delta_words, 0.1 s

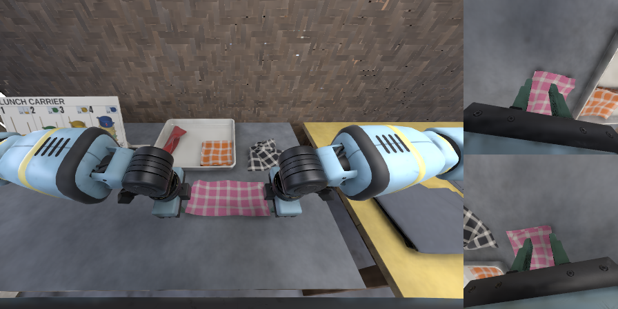R 123 424 217, -1 98 21, 3 21 -98, 32. L -147 424 215, 0 98 21, -3 -21 98, 33. Base. Head 0 46. Camera 1306, 0 72 70, 100 0 0

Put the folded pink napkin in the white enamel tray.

R left 9 up 4 away 17 tipnear 2 ccw 9 L right 8 up 3 near 1 tipnear 1 ccw 9 tipright 2
